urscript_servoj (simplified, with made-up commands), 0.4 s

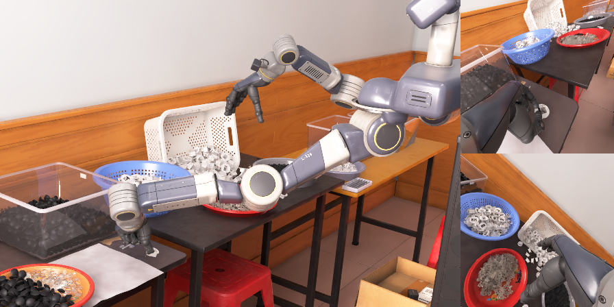R joints 4 89 -62 74 46 -99 57, 577 24 279, 0 0 -100, 100 0 0, 96, tips 15 -12 123, 21 106 124, 4 106 125, -13 107 122, -28 104 102. L joints 52 68 -35 13 77 -91 -75, 518 484 18, -15 -35 -93, -83 56 -7, 1, tips 17 -34 107, 19 -56 108, 7 -44 68, -10 -42 60, -22 -40 54. Torso joints 426. Camera -501 1616 717, 55 -79 -28, -81 -59 7
right: servoj([0.0647, 1.5567, -1.0876, 1.2891, 0.8114, -1.7205, 0.9965])
right: rq_move(0)
right: set_thumb([0.015, -0.012, 0.123])
right: set_index([0.021, 0.106, 0.124])
right: set_middle([0.004, 0.106, 0.125])
right: set_ring([-0.013, 0.107, 0.122])
right: set_little([-0.028, 0.104, 0.102])
left: servoj([0.9012, 1.1862, -0.6132, 0.2336, 1.3519, -1.5886, -1.3151])
left: rq_move(253)
left: set_thumb([0.017, -0.034, 0.107])
left: set_index([0.019, -0.056, 0.108])
left: set_middle([0.007, -0.044, 0.068])
left: set_ring([-0.010, -0.042, 0.060])
left: set_little([-0.022, -0.040, 0.054])
set_torso([0.426])

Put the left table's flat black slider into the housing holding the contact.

left: servoj([0.9004, 1.1868, -0.6130, 0.2310, 1.3521, -1.5882, -1.3170])
left: rq_move(230)
left: set_thumb([0.017, -0.029, 0.108])
left: set_index([0.018, -0.061, 0.108])
left: set_little([-0.021, -0.040, 0.054])
